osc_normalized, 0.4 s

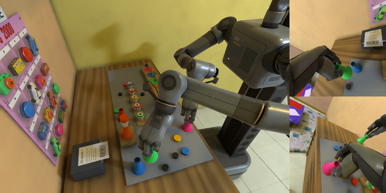R 434 178 88, 0 0 -100, 50 86 0, 34, tips 17 22 123, 26 72 125, 6 73 124, -13 40 66. L 654 341 171, 1 0 -100, -64 -76 0, 17, tips 17 -29 124, 25 -63 125, 6 -63 125, -14 -43 56. Base. Camera 702 616 626, -10 -75 -65, -99 16 -3

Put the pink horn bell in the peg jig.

[0.001, 0.001, -0.049, 0.000, 0.000, 0.000, 0.28, 0.000, 0.000, 0.000, 0.000, 0.000, 0.000, 0.000, 0.000, 0.000, 0.000, 0.000, 0.000, 0.000, 0.000, 0.000, 0.000, 0.000, 0.000, 0.96, 0.000, 0.000, 0.000, 0.000, 0.000, 0.000, 0.000, 0.000, 0.000, 0.000, 0.000, 0.000, 0.000, 0.000, 0.000]
